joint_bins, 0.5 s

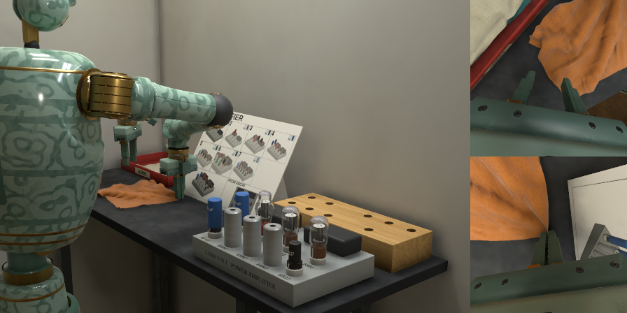R joints 85 29 -102 86 103 -84 19, 511 -149 19, 1 0 -100, 91 -42 1, 2. L joints 99 12 -111 68 123 -84 -2, 564 73 95, 0 -1 -100, -99 -16 0, 46. Torso joints 317. Base. Camera -1175 -1176 624, 87 43 -24, 44 -90 0

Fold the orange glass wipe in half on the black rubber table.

128 128 128 128 128 128 128 8 128 140 132 149 121 125 74 107 128 128 128 128
